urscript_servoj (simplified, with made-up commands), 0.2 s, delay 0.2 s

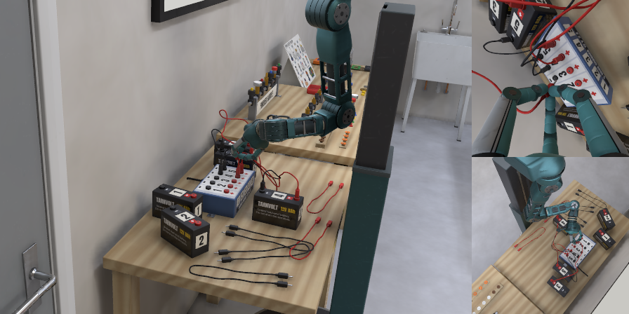R joints -54 -24 118 -72 -109 -61, 312 1 180, 54 -28 -79, -19 88 -44, 6, tips 0 -13 151, 5 3 150, -12 7 151. Torso joints 841. Base. Camera -131 1632 888, 25 -89 -39, -95 -30 6
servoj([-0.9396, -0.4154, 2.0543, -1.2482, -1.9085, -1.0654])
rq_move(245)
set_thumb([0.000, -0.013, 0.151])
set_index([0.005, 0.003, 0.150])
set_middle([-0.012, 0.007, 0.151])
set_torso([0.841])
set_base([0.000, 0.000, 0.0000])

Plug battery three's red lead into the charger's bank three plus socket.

servoj([-0.9694, -0.4434, 1.8674, -1.1371, -1.8403, -0.6137])
rq_move(255)
set_thumb([-0.001, -0.001, 0.145])
set_index([0.005, 0.001, 0.149])
set_middle([0.001, -0.008, 0.141])
set_base([0.000, 0.000, 0.0001])
